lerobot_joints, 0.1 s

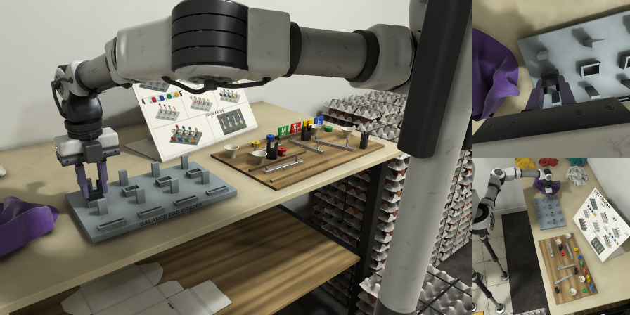R joints -88 99 111 73 75 73 7, 601 502 53, 0 0 -100, 20 -98 0, 28. Torso joints 650. Base. Camera -153 518 423, 84 -38 -39, -41 -91 1
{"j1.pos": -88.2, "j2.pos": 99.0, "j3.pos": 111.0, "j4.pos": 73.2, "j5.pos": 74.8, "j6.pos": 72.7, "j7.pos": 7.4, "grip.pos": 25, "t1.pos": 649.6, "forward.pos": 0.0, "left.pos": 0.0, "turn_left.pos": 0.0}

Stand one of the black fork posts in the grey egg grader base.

{"j1.pos": -88.2, "j2.pos": 99.0, "j3.pos": 111.0, "j4.pos": 73.2, "j5.pos": 74.8, "j6.pos": 72.7, "j7.pos": 7.4, "grip.pos": 34, "t1.pos": 649.6, "forward.pos": 0.0, "left.pos": 0.0, "turn_left.pos": 0.0}
